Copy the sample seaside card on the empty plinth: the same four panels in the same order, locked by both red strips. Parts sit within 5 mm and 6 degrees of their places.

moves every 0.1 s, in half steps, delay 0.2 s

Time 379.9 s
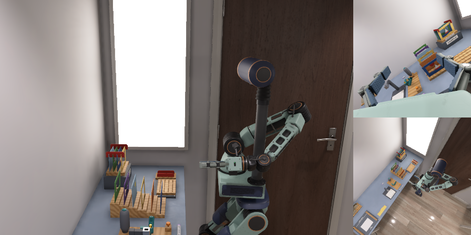C515 R527643582401507508510537592138e651595629

hold
B500501500
B499504500
B499508500
B498512500
B497515500
B497519501
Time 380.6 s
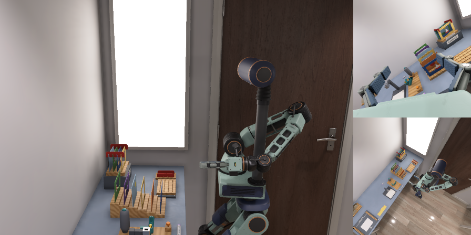C515 R527643580401507508510537592138e652595627

B496522501
B496525500
B495528500
B495530501
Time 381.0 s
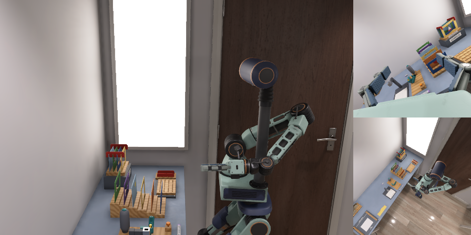C515 R528643570401507508510537592138e652595616

B494533501
B494535500
B494536500
B494537501
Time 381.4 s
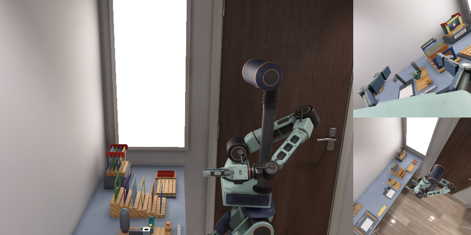C515 R529643558401507507509537592138e653595606

B494537501
B493538501
B493538500
B494538500
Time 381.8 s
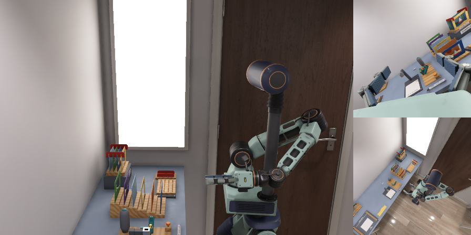C515 R530643542401507507509537592138e654595589

B494536501
B494535501
B494534501
B495532500
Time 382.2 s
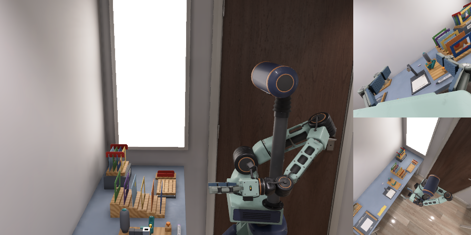C515 R531643525401507507509537592138e655595573

B495529500
B495527500
B496524501
B497521501
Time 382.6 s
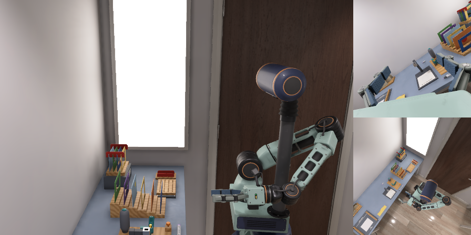C515 R532643509401507507509537592138e657595555

B497518500
B497514500
B498510500
B499506500
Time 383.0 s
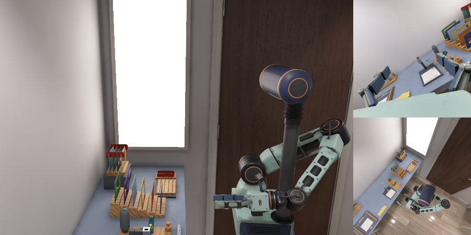C515 R533643500400507507509537592138e657595547

hold
hold
hold
R507490489496504500460
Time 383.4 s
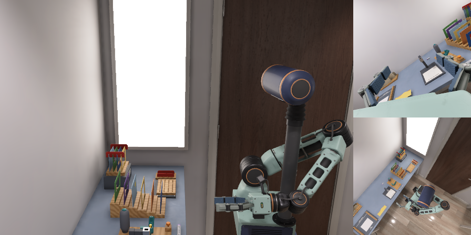C515 R533643497400507507509537592138e657595546

R515474473490508499460
R524456458484508498460
R533440449482508498460
R537422447482508500460
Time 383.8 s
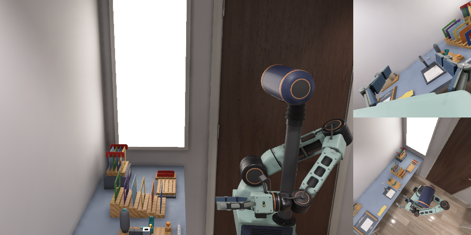C515 R535641495401508509512540591131e656593545

R537412451484506502460
R534408457485502505460
R534404461485498505460
R534402463487496505460
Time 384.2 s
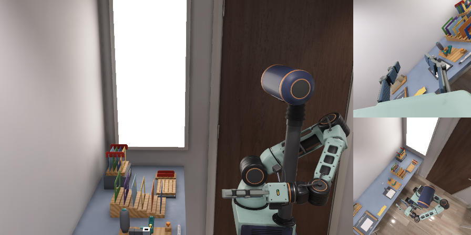C515 R543625484402511514517552584076e652587546

R531400467487496505500
R529400471487496507500
R531398475489496507500
R530396479489496505500
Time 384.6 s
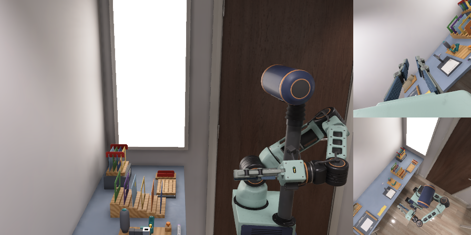C515 R550603476401510511515561578021e649582549

R526396482489494505500
R523394486491494505500
R525394490491494505500
R523394494491492505500
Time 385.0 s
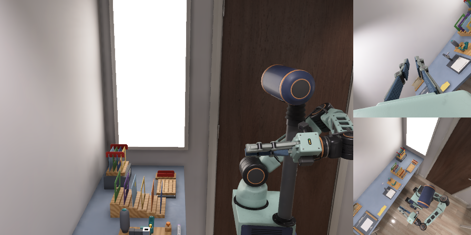C515 R557580471401509507511568573022e646579552

R520392500491492505500
R516392505492494503500
R513392511492494501500
R510394519492492501500
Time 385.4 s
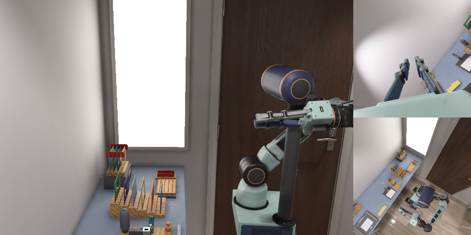C515 R562557470400507501506572569022e641574553

R505398529492492499500
R500402538492494497500
R494406548494496495500
R484414561495496493500
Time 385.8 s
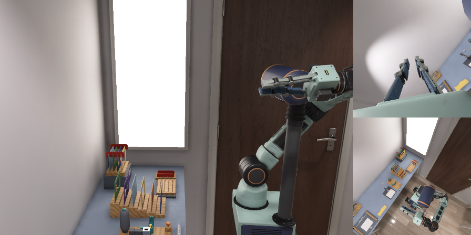C515 R564533475400508495503577564022e635569555

R477424572495498491500
R466440581499500488500
R460458587499502486500
R451476592500506484500
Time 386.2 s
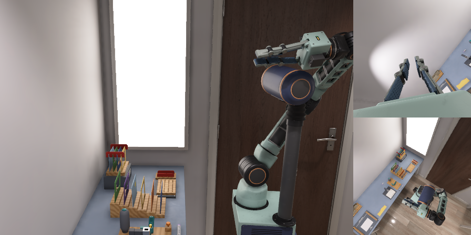C515 R560513490402516491507579561022e624561560

R449492594502508484500
R445506591504510482500
R443518589504512482500
R440528587506512480500
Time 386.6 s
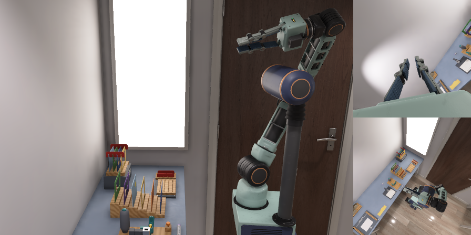C515 R550508507404527494518577561022e618559566

R438538583506514480500
R438544579506516480500
R439550575506516480500
R437556572506518480500
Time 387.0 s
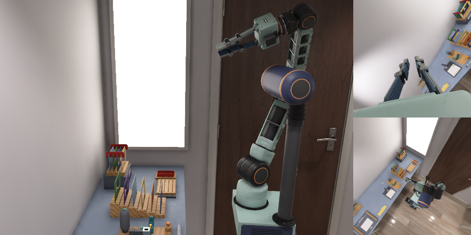C515 R537514526409541503534571562022e615558572

R437560568508518481500
R438564562508518481500
R438568558508518483500
R438572556508520483500e480494504
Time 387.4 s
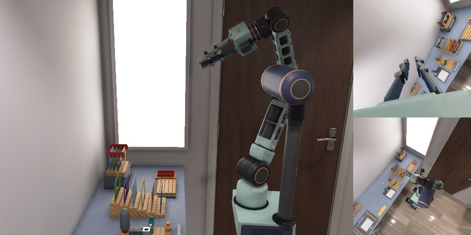C515 R523526542417553516551562560022e613558575

R439572552508520483500e474492502
R437576546508520483500e473490489
R440580545508522483500e472488481
R442580539508522483500
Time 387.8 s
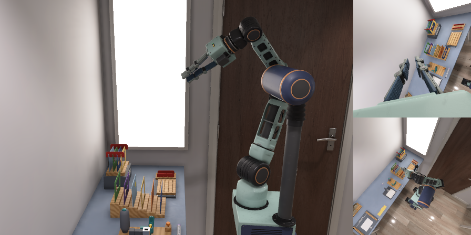C515 R507543556430563532569549554022e608556575

R440582537509522485500
R440584535509522485500
R443586531507522485500
R443586527507522487500
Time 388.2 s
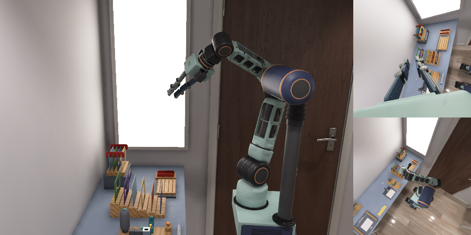C515 R496559564443568545581538545022e602554571

R445588525509522487500
R446590521509522487500
R446592519509522487500
R448592517509522489500
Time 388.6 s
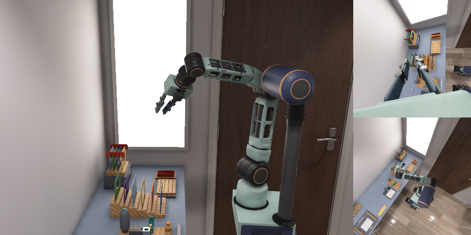C515 R483578570460571558591526532022e589551565

R450594515507522489500
R452596516507520489500
R454594518507518491500
R458594520507516493500
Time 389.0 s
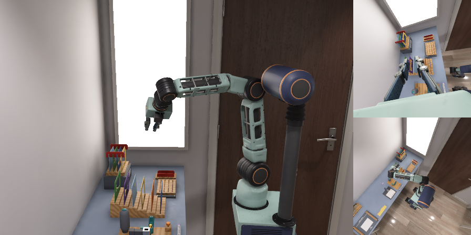C515 R470602574480569569598513515022e564553556

R460598522507516493500e418530470
R463596527507514493500
R465596531505510494500
R468594543502506496500
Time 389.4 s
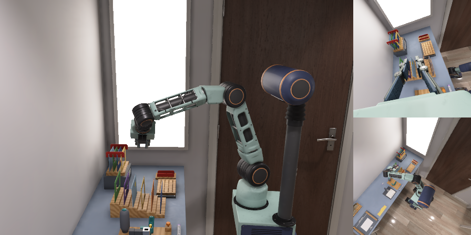C515 R462620578493566574600507504022e550558552

R473590550502504496500
R477586552500502496500
R479576550500498496500
R486554541
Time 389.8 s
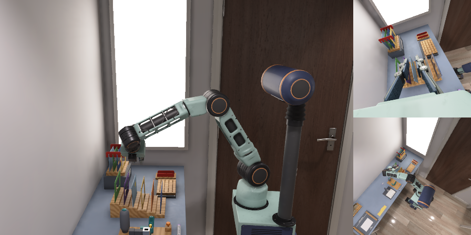C515 R455641587501564577600502497022e535565549

R491536527
R497518512498498500500
hold
hold
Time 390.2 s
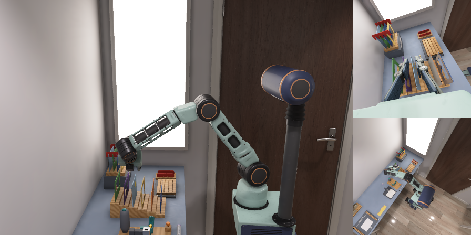C515 R451654596502563577600500498022e528570551

R500498498500500500500
hold
R498502500
R498512498
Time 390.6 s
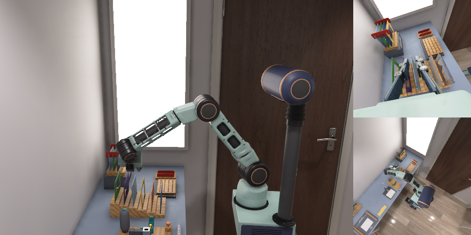C515 R451655596502564577600500498022e528570551

R498524496
R497536494
R495542491
R497542494
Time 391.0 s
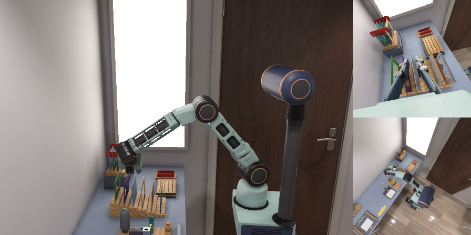C515 R451660596502564577600500498022e526572550

R498538496
R500530498
R500524500
R500512500
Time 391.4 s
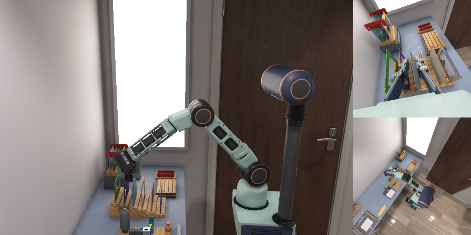C515 R450668595502564577600500498022e522575549

R500504500
hold
R500500500500500500478
hold
hold
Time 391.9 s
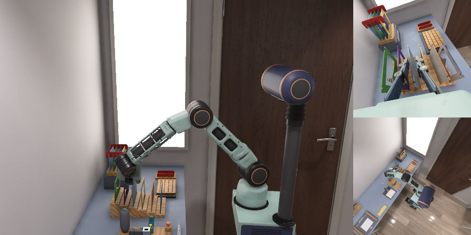C515 R450670594502564577600500498022e521576549

hold
hold
hold
hold
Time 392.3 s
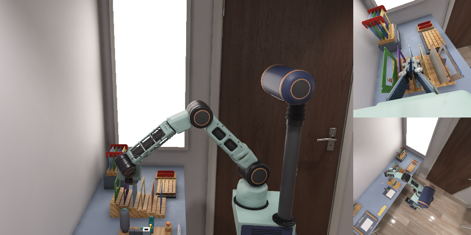C515 R450670595502564577600500498001e521576549

hold
R500490500
R500474500
R499456508
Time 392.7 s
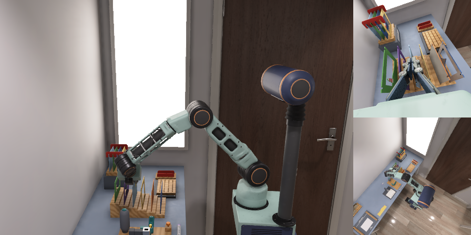C515 R450670595502564577600500498001e521576549

R500440522
R502428540498500500500
R503424557
R508424567498500500500
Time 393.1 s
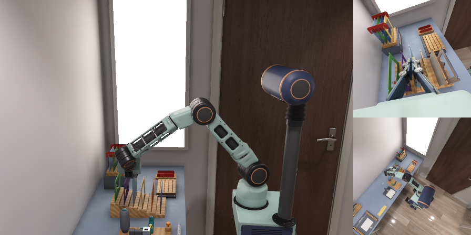C515 R450661597502564577600500498001e525572551

R515428572498500500500
R531436573
R551450573498500500500
R568470569
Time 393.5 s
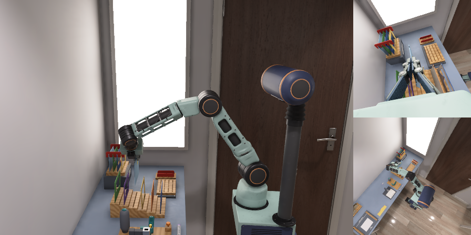C515 R452644611502566575600500498001e533566557

R580488564498500500500
R581510560498500500500
R577534557496502500500
R560560550
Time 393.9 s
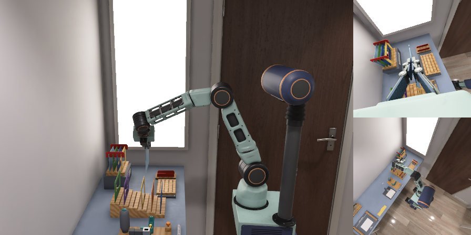C515 R466637626501567574600500499001e546558563

R538580542498500500500
R519592532498500500500
R506590525496500500500
R500576518
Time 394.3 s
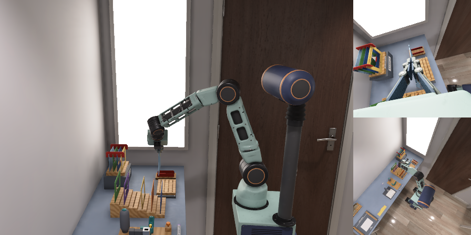C515 R479649637501568573600500498001e551557565

R501554512
R501530506
R500512502
hold
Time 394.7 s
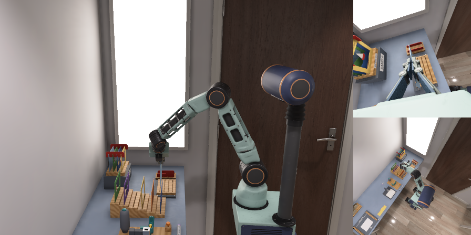C515 R480666642502569572600499498001e541561567

hold
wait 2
R498508502
R496516504500500502500
R498518504
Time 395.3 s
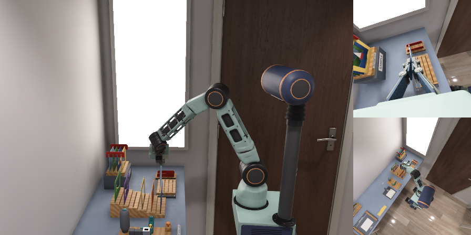C515 R479667642501569572600500498001e541561567

R500514504
R500510504
R501508506
R499506508
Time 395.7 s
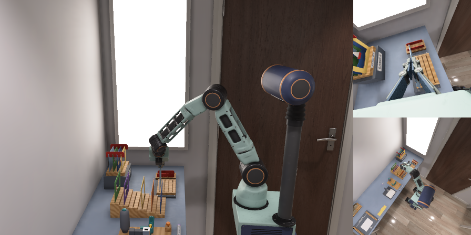C515 R479671643501570572600501498001e538562568

R497506508
R497508508
R499508508
R500510500504500500500
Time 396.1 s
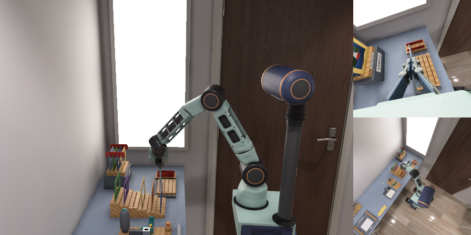C515 R479672645501570572600500498001e537563568

R501514492508500501500
R501516488512500499500
R501514488510500499500
R499508492
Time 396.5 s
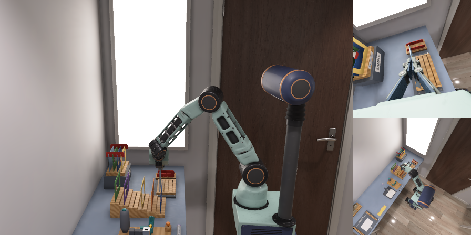C515 R479675644501567575600501498001e534565567

hold
R500500498500500500500
hold
R500500500
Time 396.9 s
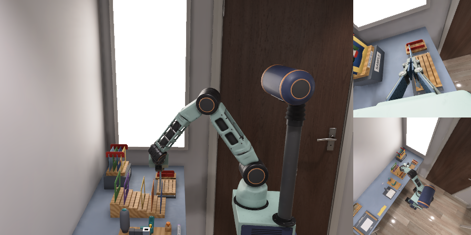C515 R479676643501564577600500498001e532566565

R500500500500500500510
R500500500500500500503
R500498500
R500484500
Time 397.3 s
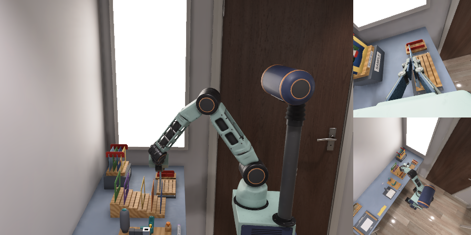C515 R479676643501564577600501498010e532566565

R498468498
R491448491
R480434482500500500512
R463432466
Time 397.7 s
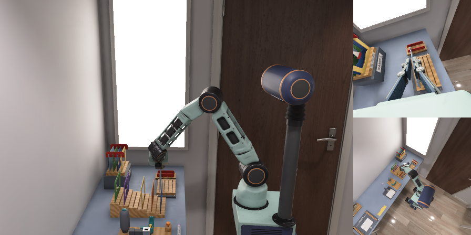C515 R479672642501564577600500498008e534565565

R448442451
R437460440502500498500
R432478435
R428492433502500500500
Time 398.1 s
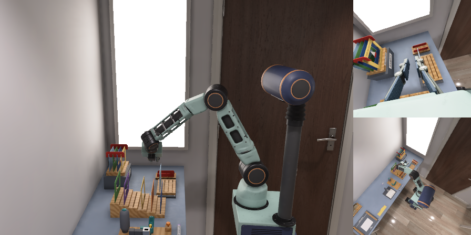C515 R469658634501564577600500499020e539562564

R426498431
R426500431502500500500
R426500431
R428502431
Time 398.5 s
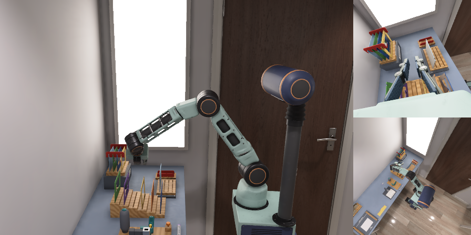C515 R454656619501563578600500498020e531567559

R430502433
R432504435
R439504442502500500500
R454506457
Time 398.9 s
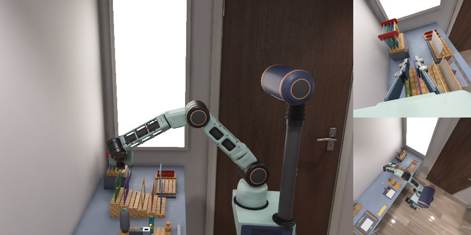C515 R438656603502563578600500498020e519577553

R470506473502498502500
R487502489
hold
hold
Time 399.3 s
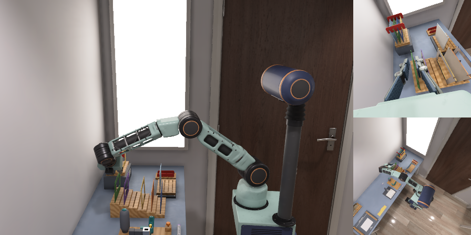C515 R430657595501562579600500498020e512586549

hold
R498514500
R498528500
R498534500
R500528500
